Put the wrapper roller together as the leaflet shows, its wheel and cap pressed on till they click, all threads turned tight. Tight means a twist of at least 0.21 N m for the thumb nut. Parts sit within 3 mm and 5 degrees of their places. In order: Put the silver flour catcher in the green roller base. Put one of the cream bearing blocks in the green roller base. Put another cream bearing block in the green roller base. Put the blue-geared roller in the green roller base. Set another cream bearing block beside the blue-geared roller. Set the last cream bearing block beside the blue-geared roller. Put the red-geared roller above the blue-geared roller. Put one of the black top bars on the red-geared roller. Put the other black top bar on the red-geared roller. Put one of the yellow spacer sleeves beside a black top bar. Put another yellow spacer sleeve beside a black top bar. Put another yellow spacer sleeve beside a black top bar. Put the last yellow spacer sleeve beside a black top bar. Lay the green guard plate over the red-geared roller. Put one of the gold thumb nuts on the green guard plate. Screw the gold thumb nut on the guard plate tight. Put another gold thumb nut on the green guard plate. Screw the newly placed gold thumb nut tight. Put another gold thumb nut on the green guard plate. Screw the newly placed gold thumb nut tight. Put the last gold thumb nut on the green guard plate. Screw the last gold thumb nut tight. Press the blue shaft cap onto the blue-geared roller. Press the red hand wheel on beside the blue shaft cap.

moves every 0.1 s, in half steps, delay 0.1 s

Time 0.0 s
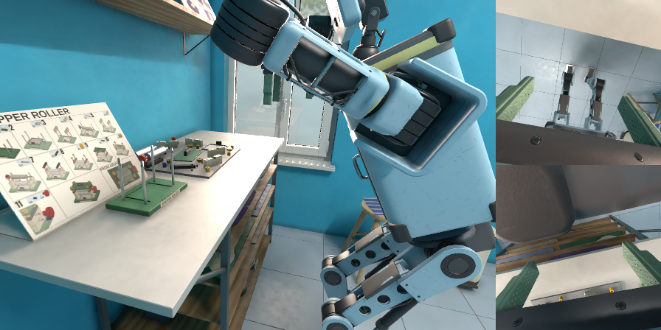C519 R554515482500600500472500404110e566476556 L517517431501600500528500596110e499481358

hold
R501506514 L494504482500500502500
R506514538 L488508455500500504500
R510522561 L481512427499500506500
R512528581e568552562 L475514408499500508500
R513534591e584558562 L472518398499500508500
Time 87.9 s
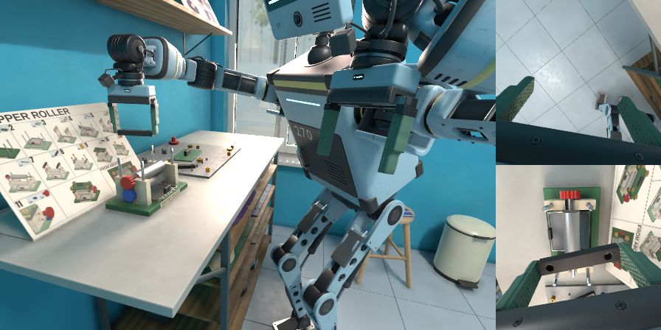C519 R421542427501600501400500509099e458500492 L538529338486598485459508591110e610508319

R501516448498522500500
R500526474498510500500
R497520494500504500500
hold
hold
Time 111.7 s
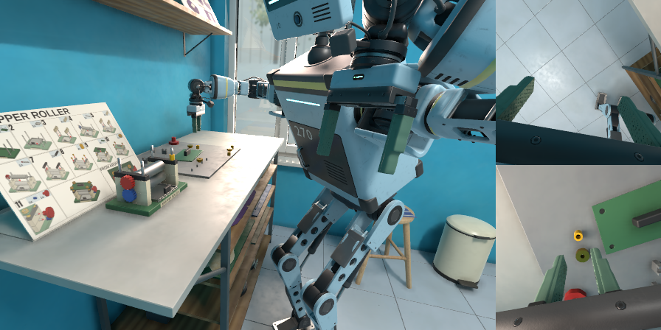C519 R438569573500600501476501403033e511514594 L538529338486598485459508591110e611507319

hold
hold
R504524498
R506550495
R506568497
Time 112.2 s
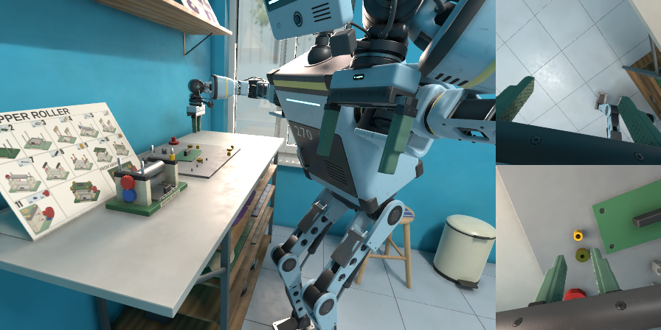C519 R438570573500600501476501403033e511514594 L538529338486598485459508591110e611507319

R504572498
R502568498
R500554498
R502530500
hold
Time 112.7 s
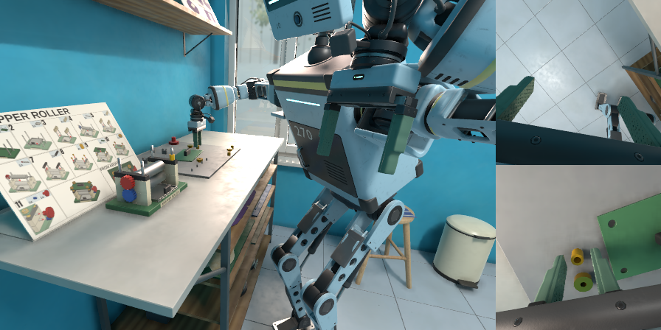C519 R439588572500600501476501403033e509514593 L538529338486598485459508591110e611507319

hold
R500500500498500500467
hold
hold
hold
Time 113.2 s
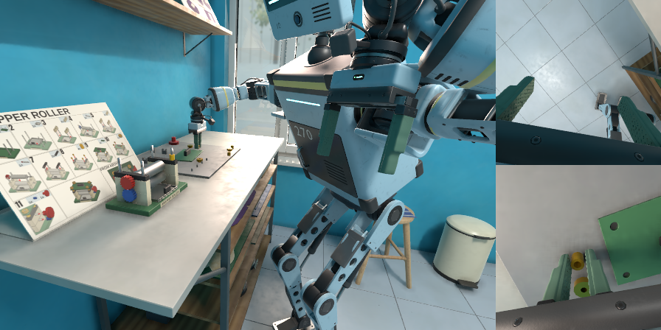C519 R439589572500600500476500403015e510514593 L538529338486598485459508591110e611507319

R500496500
R500474500
R500446498e507504505
R499422490e506504501
R498412474500504498500e496500498
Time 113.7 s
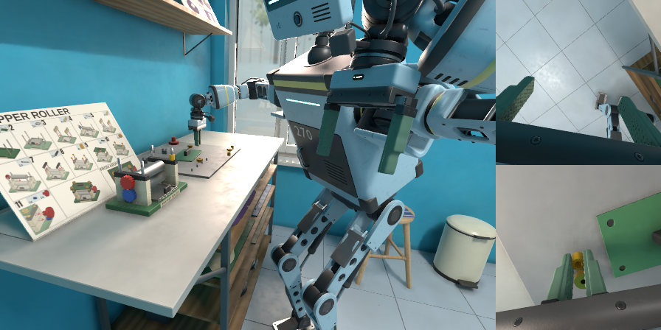C519 R439584572500600500476500403015e511514594 L538529338486598485459508591110e611507319

R495428444502518498500e477498492
R490450415502530500500
R488466399500534500500
R488472395498534500500
R488476395498534498500
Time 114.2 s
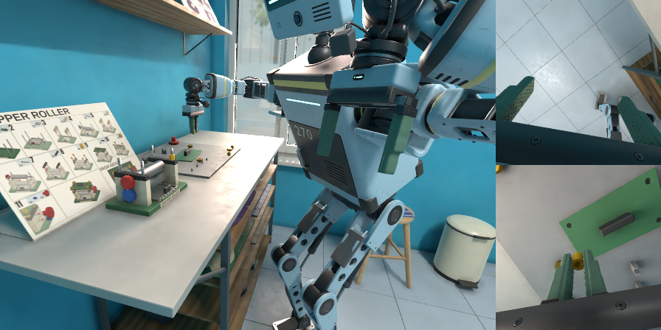C519 R437566555500600501458501409015e504514591 L538529338486598485459508591110e611507319

R488476395500534498500
R488476395500534500500
R490474392498534500500
R490474392498536500500
R488474395500536500500e436488442
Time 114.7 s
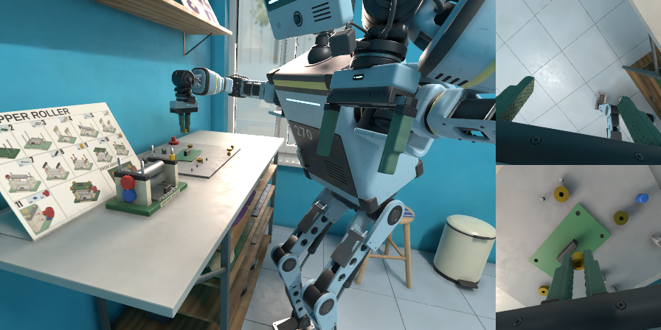C519 R433559526501600501432501427015e485513580 L538529338486598485459508591110e611507319

R488474395500534500500e437482434
R488474395500534500500e441482429
R490476394500534500500e444482423
R490476394500534502500
R488474395500534502500
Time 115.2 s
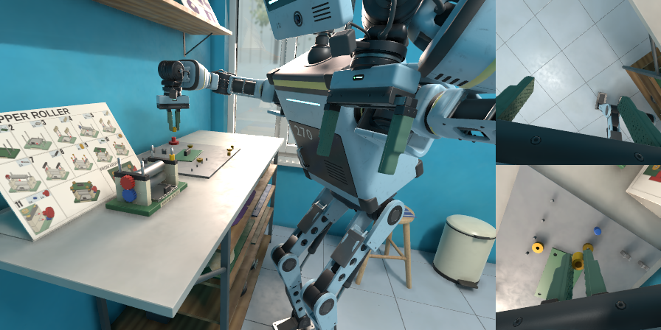C519 R429553497501600501412501453015e468508561 L538529338486598485459508591110e611507319

R488474395500534500500
R488474395498536500500
R488474395498534500500
R491476400500532500500
R491482410500530502500
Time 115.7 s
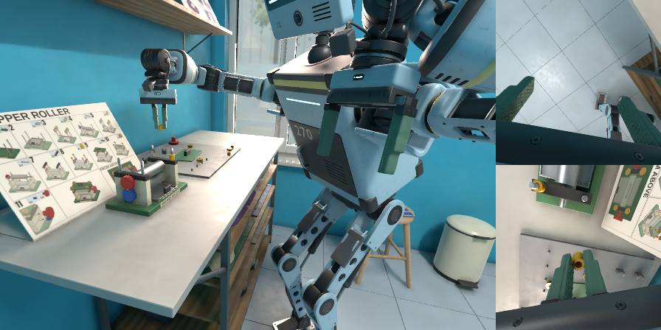C519 R425545468501600501401501484015e457504536 L538529338486598485459508591110e611507319

R492502438500520502500e495488444
R495518468500510500500
R499516490498504500500
R500508498
hold
